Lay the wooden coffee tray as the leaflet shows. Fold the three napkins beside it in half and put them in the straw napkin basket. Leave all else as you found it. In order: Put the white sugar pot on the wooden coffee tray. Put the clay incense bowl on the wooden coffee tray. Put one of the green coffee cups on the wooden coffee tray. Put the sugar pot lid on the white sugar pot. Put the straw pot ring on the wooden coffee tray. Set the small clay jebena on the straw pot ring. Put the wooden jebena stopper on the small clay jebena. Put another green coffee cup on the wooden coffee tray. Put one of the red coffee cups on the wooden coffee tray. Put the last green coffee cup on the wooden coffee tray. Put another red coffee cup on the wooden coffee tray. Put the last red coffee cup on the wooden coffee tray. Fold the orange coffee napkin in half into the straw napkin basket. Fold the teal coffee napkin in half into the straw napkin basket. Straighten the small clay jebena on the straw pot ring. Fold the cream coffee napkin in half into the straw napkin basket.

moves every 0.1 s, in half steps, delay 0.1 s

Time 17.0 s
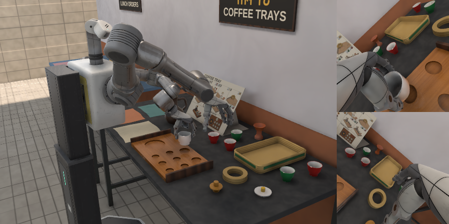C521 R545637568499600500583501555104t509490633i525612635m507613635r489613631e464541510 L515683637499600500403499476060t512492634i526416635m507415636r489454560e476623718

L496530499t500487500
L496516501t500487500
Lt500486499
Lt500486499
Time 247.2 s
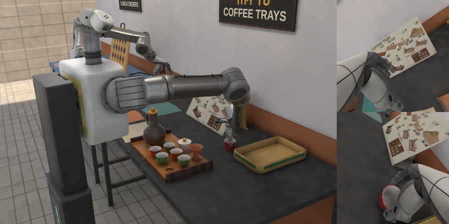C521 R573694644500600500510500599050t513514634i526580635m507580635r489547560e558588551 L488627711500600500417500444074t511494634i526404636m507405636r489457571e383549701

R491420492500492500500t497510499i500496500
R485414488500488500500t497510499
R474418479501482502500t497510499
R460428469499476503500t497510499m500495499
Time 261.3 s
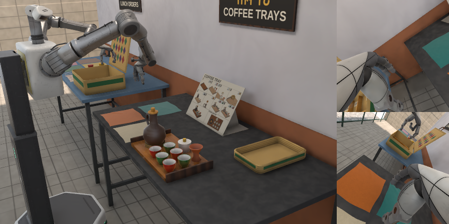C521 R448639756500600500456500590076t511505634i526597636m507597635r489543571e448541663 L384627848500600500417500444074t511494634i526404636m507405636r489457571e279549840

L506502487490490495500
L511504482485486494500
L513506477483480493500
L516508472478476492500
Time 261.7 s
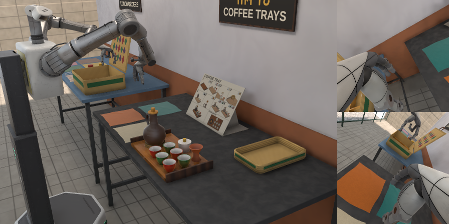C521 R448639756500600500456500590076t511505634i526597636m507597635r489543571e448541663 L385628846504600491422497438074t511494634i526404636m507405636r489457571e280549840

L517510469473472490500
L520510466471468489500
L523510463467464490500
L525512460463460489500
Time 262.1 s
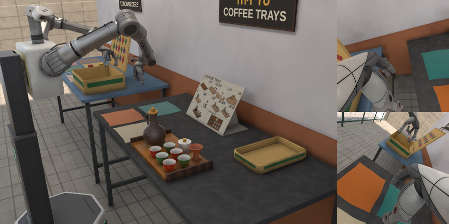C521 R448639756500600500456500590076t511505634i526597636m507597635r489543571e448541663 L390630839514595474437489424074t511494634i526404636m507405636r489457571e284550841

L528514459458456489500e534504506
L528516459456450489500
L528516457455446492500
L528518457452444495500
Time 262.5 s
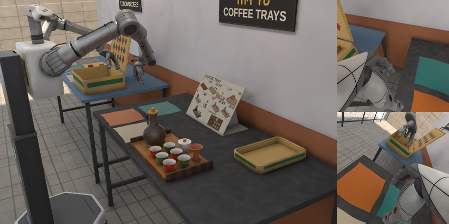C521 R448639756500600500456500590076t511505634i526597636m507597635r489543571e448541663 L397633830533582454463467413074t511494634i526404636m507405636r489457571e289551842

L528520457448440496500
L526522458446436497500
L524524458445432499500
L520526459444430502500e542516505
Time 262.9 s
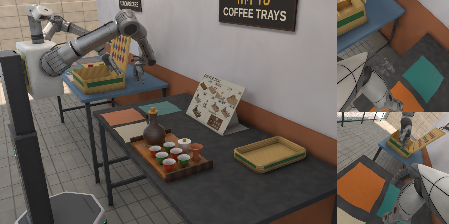C521 R448639756500600500456500590076t511505634i526597636m507597635r489543571e448541663 L404637821558562447500435424074t511494634i526404636m507405636r489457571e296554844

L518528460445428506500
L514532459444426508500
L509536459443424513500
L505538458444424515500
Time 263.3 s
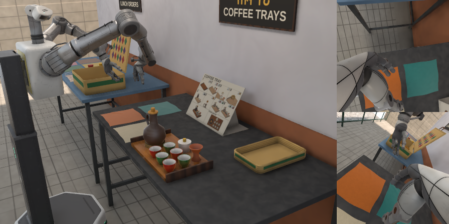C521 R448639756500600500456500590076t511505634i526597636m507597635r489543571e448540663 L409643814581546463534413466074t511494634i526404636m507405636r489457571e304557845

L501540458445424518500
L495540455446424522500
L492540452447424524500e538532500
L487540449448426526500e532536502
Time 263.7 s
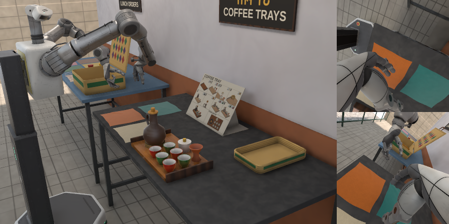C521 R448639756500600500456500590076t511505634i526597636m507597635r489543571e448540663 L409652806587549492550417526074t511494634i526404636m507405636r489457571e312562845

L485540448451428529500e532536502
L482538447453430530500e534534499
L481538443454432532500e533534497
L479532444456434534500e530534496
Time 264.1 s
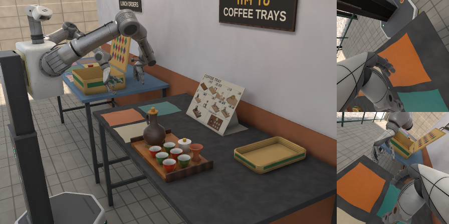C521 R448639756500600500456500590076t511505634i526597636m507597635r489543571e448541663 L406662796572568514537445575074t511494634i526404636m507405636r489457571e319568845

L479528444458438533500e525536498
L478526442463442534500e525534498
L479522444467446532500e521532499
L480518446468450532500e520530497
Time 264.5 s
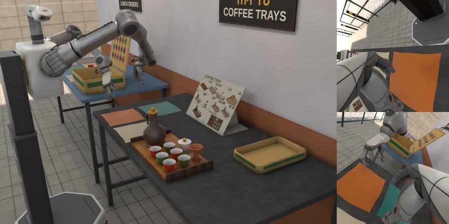C521 R448639756500600500456500590076t511505634i526597636m507597635r489543571e448541663 L400669785545588519507476597074t511494634i526404636m507405636r489457571e324573844

L482512451470454529500e516526497
L484510453474458528500e514530497
L485508456477462527500e512530498
L487506462480468523500
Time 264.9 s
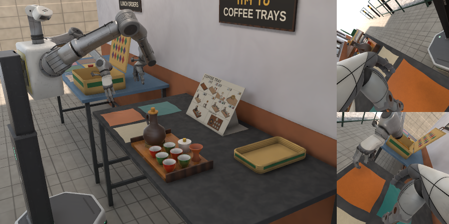C521 R448639756500600500456500590076t511505634i526597636m507597635r489543571e448541663 L396672775519598510477494597074t511494634i526404636m507405636r489457571e328578844

L489504468484474520500
L491502473487478517500
L492502477489484512500e503518501
L494500483492488509500e501516502
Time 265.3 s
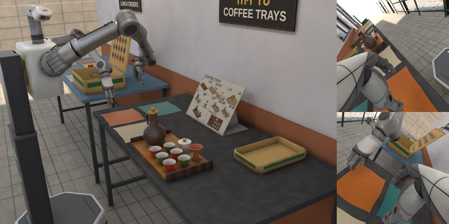C521 R448639756500600500456500590076t511505634i526597636m507597635r489543571e448541663 L394673768504600501460500591074t511494634i526404636m507405636r489457571e331580843

Le500514500
L499498496498498501500
hold
hold
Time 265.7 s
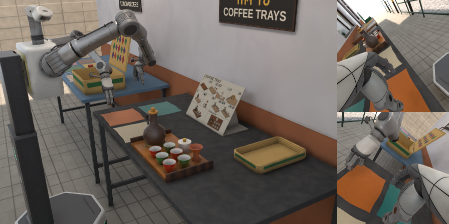C521 R448639756500600500456500590076t511505634i526597636m507597635r489543571e448541663 L393674766501600498456502590074t511494634i526404636m507405636r489457571e331582843

hold
R494512506t500501500i499499500m500499500 L499504498m500501500
R487526517t501504500i499496500m500495500 L497512499t501496500i500503500m500505500
R480542528 L497520499
R474552536t501504500i500496500m500495500 L497524499t501496500i500503500m500505500
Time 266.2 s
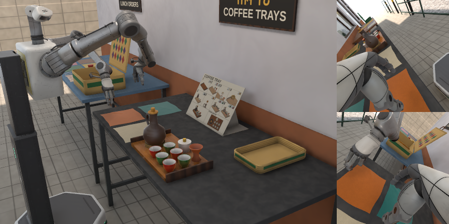C521 R447642757500600500456500590073t511506634i525596636m507595635r489543571e449543665 L393675766501600498456502590072t511493634i526405636m507406636r489457571e331583843

R470564544502500499500t501504500i500496500m500496500 L497530499t501496500i500504500
R469570546t499500500i500501500m500499500 L499532498
R468572549t500505500i500498500m500497500r500500499 L499534496t500501500i500499500
R468574549503500501500t500501500m500499500r499500500 L499534496t500496500i500501500m500503499r500500499
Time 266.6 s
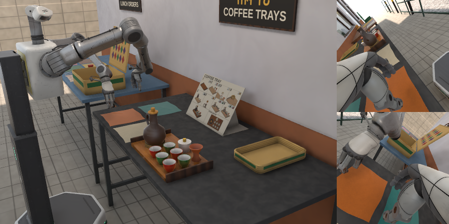C521 R441655767500600500456500590064t512510634i525591636m507590636r489543571e451552675 L393681766501600498456502590062t512488634i526409636m507411636r489457571e332588843

R466574549i500499500r499500500 L497534499t500499500m500501500r500499500
R465574548t500506500i500497500m500497499r500500499 L497534499t500498500i500501500m500501500r500499500
R467576545t500501500i501500500m500500499r501500500 L499534498i500502500m500499500r500500501
R473580539t500505500i500497500m500498500r501500499 L499534496
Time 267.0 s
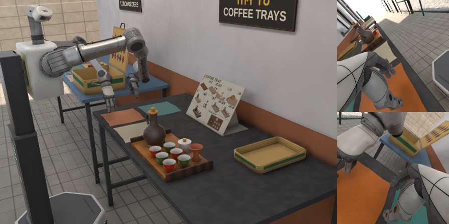C521 R435671777499600500456499590060t512513634i525590636m507588635r489543571e451567687 L393689766501600498456502590059t512487634i526410636m507412635r489456571e333594842

R480586530t500498500i500499500m500502501r500500501 L499534496502498499500
R487588517 L499534496
R494580506i500501500 L499528498
R497566499 L497524499
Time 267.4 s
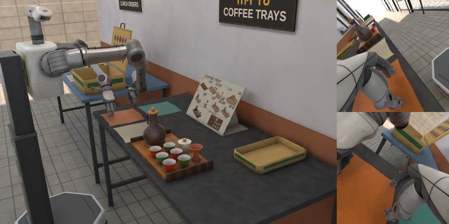C521 R430689784499600500456499590058t513514634i526588636m507588636r489543571e449583695 L393696766501600499455502589059t512487634i526411636m507412635r489457572e334599841

R499550496 L497518497
R499534498 L499512496
R499516498502500499500
hold
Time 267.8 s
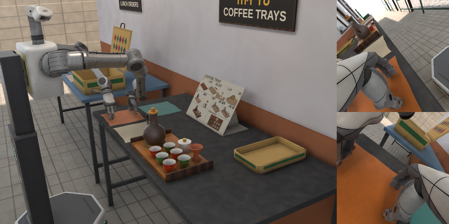C521 R430700785499600501456499590059t512513634i526589636m507589636r489543571e448594696 L393701766501600499455502589059t512487634i526411636m507412635r489457572e334603840

hold
R499498498
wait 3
R497498499 L499498496
hold
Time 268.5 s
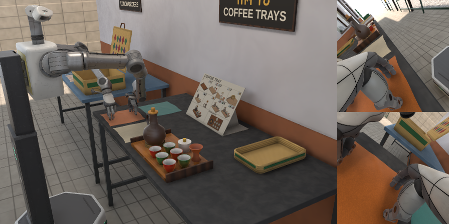C521 R430701785499600501456499590059t512513634i526589636m507589636r489543571e448595696 L393701766501600499455502589059t512487634i526411636m507412635r489457572e334603840

hold
hold
L499500498
R501502496503498501500 L499504498498502501500
R501504496504498501500 L499504498
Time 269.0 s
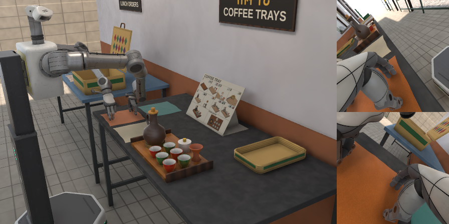C521 R430701785499600501456498590059t512513634i526589636m507589636r489543571e448595696 L393701766501600499455502590059t512487634i526411636m507412635r489457572e334603840

R501504496 L499506498
R499502498 L501504497499500498500
R499502498 L499506498
L497506499
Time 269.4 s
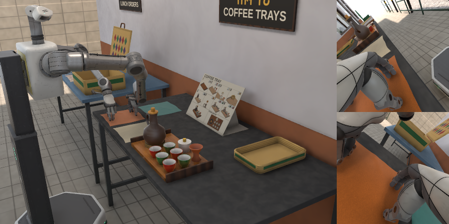C521 R430702785499600503455497589059t512513634i526589636m507589636r489543571e449598694 L393703766501600497456503590059t512487634i526411636m507412635r489457572e333606840

R497500499 L497506499
Lt500501500
R499502498
hold
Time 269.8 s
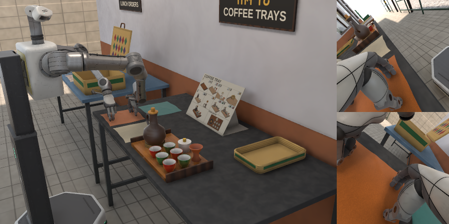C521 R430703785499600503455497589059t512513634i526589636m507589636r489543571e449598694 L393703766501600498456502590059t513486634i526411636m507412635r489457572e333606840

Lt500501500
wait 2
R499502498500500500500t500499500 L497504499500500500500
R499502498497500499500 L499504498503500501500t500502501
hold
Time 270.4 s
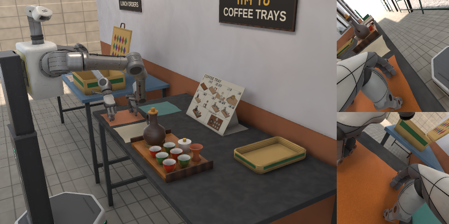C521 R430703785499600503455497589059t512513634i526589636m507589636r489543571e449598695 L393703766501600498456502590058t513486634i526411636m507412635r489457572e334605840

hold
hold
R499502498
L497504499
Rt500499500m500500499 Li500500499
Rm500501499 Lt500502499
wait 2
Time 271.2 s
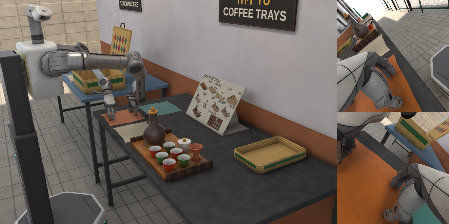C521 R430703785500600502455499589060t512513634i526589636m507588635r489543571e448597696 L393703766500600499456501590059t512487634i526412635m507412635r489457572e335604839

R499502498500500500500m500500501 Li500500501
hold
hold
Rt501504500i500497500m500497500 Lt500497501i500503500m500503501
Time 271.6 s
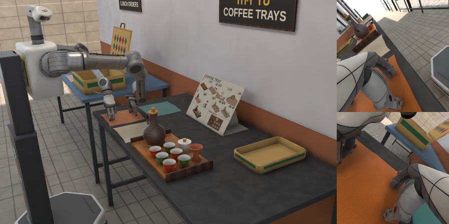C521 R430703785500600501455499589060t512513634i526589636m507589635r489543571e448597696 L393703766501600499456501590059t512487633i526412635m507412635r489457572e334605839

R501502497498500501500t501505500i500495500m500495500 Lt501495501i500505500m500505500
L497504499503500501500
Rt501505500i500495500m500495500 Li500505500m500505500
R501504496t501504500i500495500m500495500 Lt501495500i500505500m500505500
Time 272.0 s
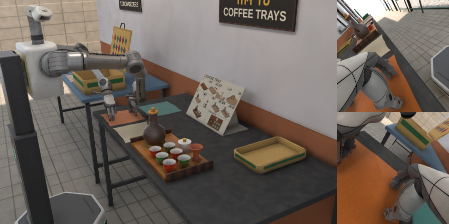C521 R430703785500600501455499589054t513516634i526586636m507587635r489543571e448597697 L393703766500600499456501590055t512486634i526415636m507415635r489457572e335604839

Ri500495500m500495500 L497504497m500505500
Rt501504500i500494500m500495500 Lt501495500i500506500m500505500
Rm500495500 Lt501495500m500505500
Rt501504500i500499499m500495500 L497506499i500501500m500505500
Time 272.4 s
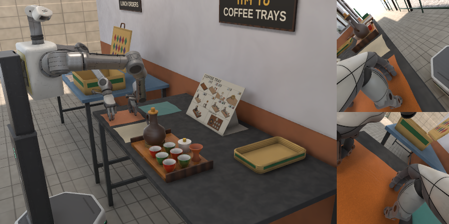C521 R430703785499600501455499589049t513519634i526585636m507583635r489543571e448597697 L393703766500600499456501590049t513484634i526416636m507421635r489457572e335604839

Rm500495500 Lt501495500m500505500
Rt501504500m500495500 Lt501494500m500505500
R499502496m500499500 L497504499m500505500
Rt501504500 Lt501493500m500505500
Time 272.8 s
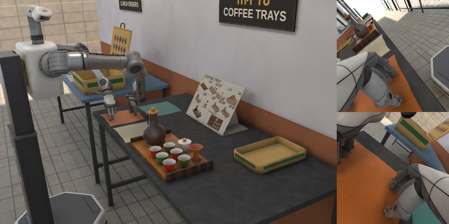C521 R430703785500600501455499589045t514521634i526584635m507580636r489543571e448597697 L393703766500600499456501590045t513482635i526415636m507427635r489457572e335604839

R501504496t501504500 Lm500505500
Lt501492500m500505500
Rt501504500 Lm500505500
Rt501504500 Lt502491499m500505500
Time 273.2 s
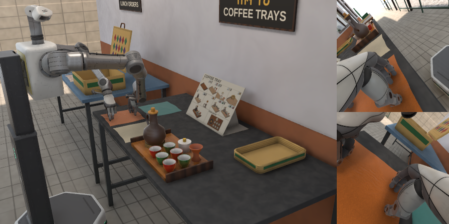C521 R430703785500600501455499589043t514523634i526584635m507581636r489543571e448597697 L393703766500600500456500590041t513481635i526415636m507433635r489457572e335604839

Rt501505500 L497506497t502490499m500505500
Lm500505500
R499502496t501505500 L497504497m500505500
Rt501506500 Lt501492500m500505500
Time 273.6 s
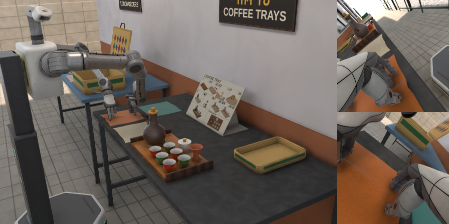C521 R430703785500600500455500589042t514524635i526584635m507581636r489543571e448596697 L393703766500600500456500590034t514477635i526415636m507439636r489457572e335604839

Lm500505500
R497504499t501507498i499498500m499496499 Lt501492500m500505500
Rt502521494i499490499m499490497r500500497 Lt502490499m500506500
R497502499t504534488i498484497m499484494 Lt502489499
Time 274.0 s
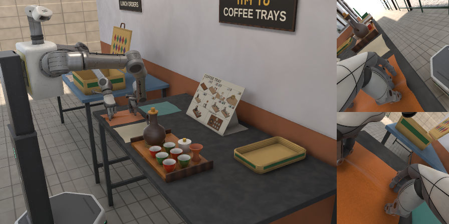C521 R431703784500600500455500589040t514526635i526583635m507579635r489543571e448596697 L393703766500600500456500590028t514475636i526416636m507445636r489457572e336603839

Rt503533487i499484497m500485495r500500497 Lt502488499
R499498498t501520492i499487498m500489497r500500497 L499498498500500500500
Rt499508497i500492498m500493499r500500497 Lt502488498
Rt499507498i499491498m500495499r500500497 Lt502491499
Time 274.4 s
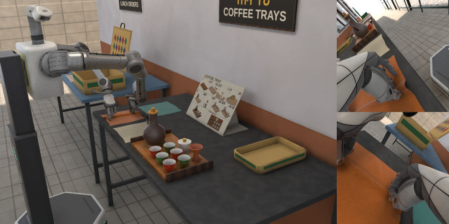C521 R430703785500600500455500589000t521558624i524568633m506562630r489543568e448597697 L393703767500600500456499590019t515468635i526417636m507449636r489457572e336603839

Rt499508497i499490497m500494499r500501497
Rt499509496i499488497m500495499r500501497 Lt501495500
Rt496479509i501506502m500509506r500500499 Lt501494499
Rt495476509i501503502r500499506 Lt501495499i500503500m500498499
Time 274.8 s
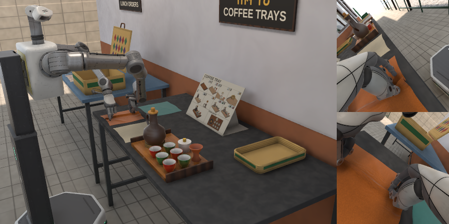C521 R430703785500600500455499589000t521559625i525568634m506556630r489544564e448596697 L393702766500600500456500590013t516462635i526417636m507448636r489457572e336603839

R499496498t494468509i501503502m500513505r500498507 L499498498t499506499i500516500m500481499
R499490498t497481503i501504501m500510501r500500506 L499494498t498512499i500512500m500475498
R499490498t498488500i500507500m500511500r500501503 L499492496t498516499i500504499m500477498
Rt499493499i500508500m500509500 Lt498512500i500494500m500488500
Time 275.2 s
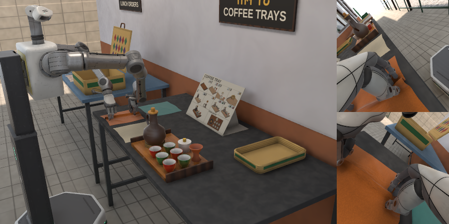C521 R430702785500600500455499589025t515529635i526571636m506570635r489543570e448596697 L393702767500600500456500590018t516465634i526428636m507432635r489457572e336603839

Rr500500501 L497498497499500498500t499507500i500493500m500496501
R499498496503500501500 L497498497497500497500m500500501
R499496496504502501500 L498498494495498497500
L499500492
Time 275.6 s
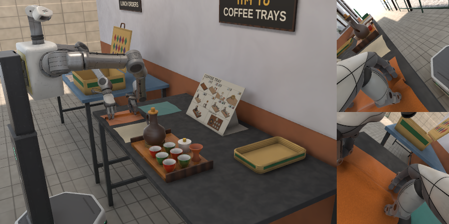C521 R430702785499600501455499589040t514523634i526579636m507578636r489543572e448596696 L393702766501600499456501590039t514477634i526422636m507421635r489457572e334603840

R501498496 L501500491
L502498493
R499500496 L500498494
L500498494
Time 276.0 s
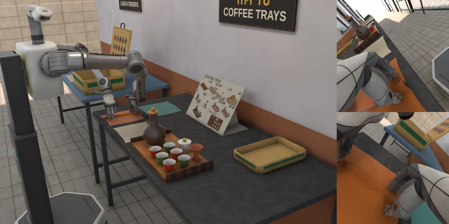C521 R431701784499600502456498590040t514523634i526579636m507578636r489543572e449596695 L394702765501600498455503589039t514477634i526422636m507421635r489457572e334604840

R499498496
hold
hold
hold
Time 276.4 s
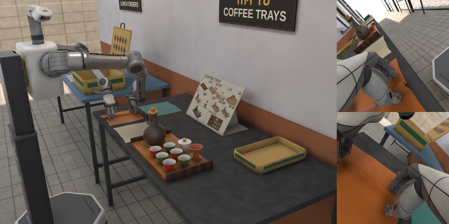C521 R430702784499600502456498590040t514523634i526579636m507578636r489543572e449596694 L394702765501600498455503589039t514477634i526422636m507421635r489457572e335604839

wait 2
R499500498 L499500498
R499502498 L499502496
R497502499 L499504496
R497502499 L499504498
R499502498 L499502498
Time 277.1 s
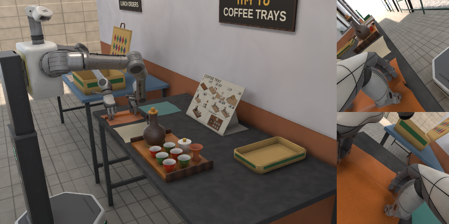C521 R430702784499600502456498590040t514523634i526579636m507578636r489543572e449597695 L394703765501600498455503589039t514477634i526422636m507421635r489457572e335605839

R499502496 L499502498
hold
L499502498
hold
hold
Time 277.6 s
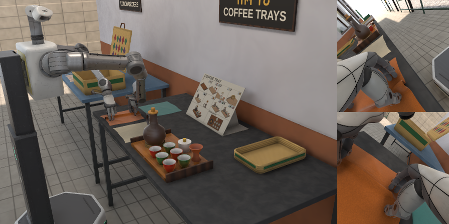C521 R430703784499600502456498590040t514523634i526579636m507578636r489543572e449597695 L394703765501600498455503589039t514477634i526422636m507421635r489457572e335605839

hold
R499500498 L499502496503502501500
L499502496505502503500
R499502498
hold
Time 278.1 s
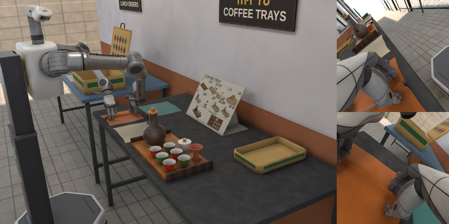C521 R430703784499600502456498590040t514523634i526579636m507578636r489543572e449597695 L394703764500600500456500590039t514477634i526422635m507421635r489457572e337604839

Li500499500
hold
R499500498
Rt500501500 Li500499500
hold
Li500498500
